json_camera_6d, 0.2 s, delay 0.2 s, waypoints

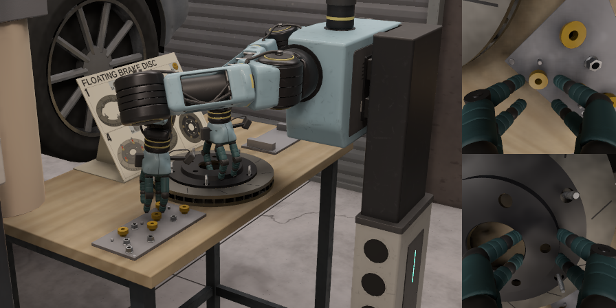R -24 42 1754, 4 95 32, 51 26 -82, 40, tips 18 -27 130, 19 29 131, -19 29 131, -19 -28 131. L -187 116 1615, -10 94 32, 26 33 -91, 35, tips 19 26 131, 19 -25 131, -19 -25 131, -19 25 131. Base. Camera 1546, 0 -94 -35
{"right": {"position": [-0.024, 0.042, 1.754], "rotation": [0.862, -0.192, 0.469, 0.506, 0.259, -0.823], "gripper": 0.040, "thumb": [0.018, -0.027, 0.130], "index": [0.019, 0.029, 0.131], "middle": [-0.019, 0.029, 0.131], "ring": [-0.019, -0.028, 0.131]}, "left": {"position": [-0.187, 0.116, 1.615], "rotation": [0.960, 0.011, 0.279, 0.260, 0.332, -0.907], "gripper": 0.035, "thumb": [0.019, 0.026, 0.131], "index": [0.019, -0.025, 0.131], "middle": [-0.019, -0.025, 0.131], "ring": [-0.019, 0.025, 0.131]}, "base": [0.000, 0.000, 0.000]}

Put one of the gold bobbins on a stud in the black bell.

{"right": {"position": [-0.023, 0.043, 1.754], "rotation": [0.862, -0.194, 0.469, 0.506, 0.259, -0.823], "gripper": 0.044, "thumb": [0.018, -0.031, 0.130], "index": [0.019, 0.032, 0.131], "middle": [-0.019, 0.032, 0.131], "ring": [-0.019, -0.032, 0.131]}, "left": {"position": [-0.186, 0.115, 1.615], "rotation": [0.960, 0.012, 0.279, 0.260, 0.332, -0.907], "gripper": 0.021, "thumb": [0.019, 0.017, 0.131], "index": [0.019, -0.017, 0.131], "middle": [-0.019, -0.017, 0.131], "ring": [-0.019, 0.017, 0.131]}, "base": [0.000, 0.000, 0.000]}
